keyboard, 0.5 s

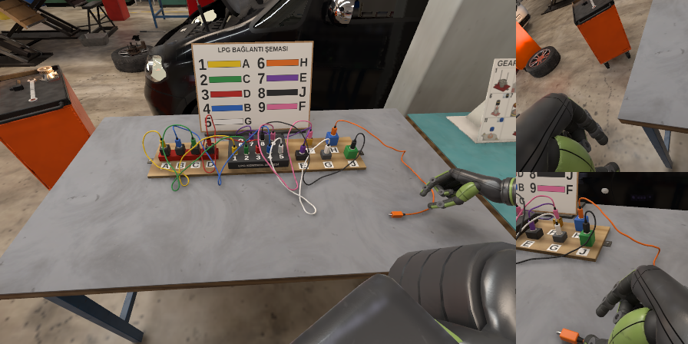R 440 476 376, -61 79 0, -2 -1 100, 12, tips 16 27 125, 15 66 125, 6 44 74, -10 41 66, -22 39 59. L -511 338 43, 12 99 11, 68 0 -73, 11, tips 15 -28 124, 15 -66 125, 6 -43 75, -10 -40 66, -22 -39 59. Base. Head -33 45. Camera 1376, 0 71 70, 100 0 0

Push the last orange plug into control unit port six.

R> a3 f31 s1 j3
